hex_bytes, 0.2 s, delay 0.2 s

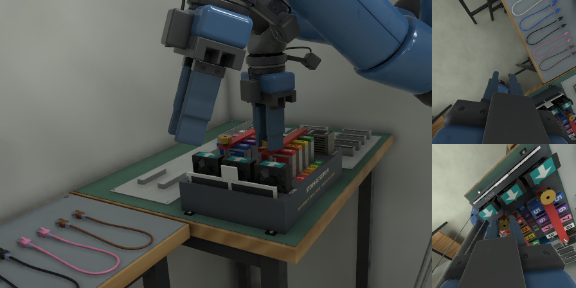R 80 222 733, 0 100 0, -50 0 86, 25. L -39 114 439, -33 94 -10, -29 1 96, 25. Base. Camera 352, -2 29 96, 100 7 0

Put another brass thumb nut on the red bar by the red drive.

7FF800800803816CEBCCE800800800800800800BC6800800800
